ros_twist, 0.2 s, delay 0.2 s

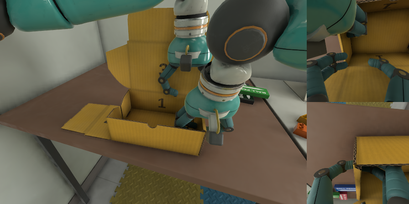R 439 -36 808, 28 1 -96, -5 100 -1, 4, tips 0 -11 128, 12 11 130, -12 9 131. L 496 1 869, 6 -9 -99, 11 99 -9, 44, tips 0 31 130, 12 -30 131, -12 -30 131. Base. Head 13 34. Camera 194 20 1048, 81 19 -56, 23 -97 0

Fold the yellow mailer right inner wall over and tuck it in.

right_twist: {linear: {x: 0.000, y: 0.000, z: 0.000}, angular: {x: 0.00, y: 0.00, z: 0.00}}
right_gripper: {position: 0.000}
right_thumb: {thumb_x: 0.000, thumb_y: -0.007, thumb_z: 0.001}
right_index: {index_x: 0.000, index_y: 0.007, index_z: 0.003}
right_middle: {middle_x: 0.000, middle_y: 0.005, middle_z: 0.005}
left_twist: {linear: {x: -0.002, y: 0.008, z: -0.051}, angular: {x: 0.00, y: 0.00, z: 0.00}}
left_gripper: {position: 0.044}
left_thumb: {thumb_x: 0.000, thumb_y: 0.000, thumb_z: 0.000}
left_index: {index_x: 0.000, index_y: 0.000, index_z: 0.000}
left_middle: {middle_x: 0.000, middle_y: 0.000, middle_z: 0.000}
cmd_vel: {linear: {x: 0.000, y: 0.000}, angular: {z: 0.00}}
head: {pan: 0.00, tilt: 0.00}
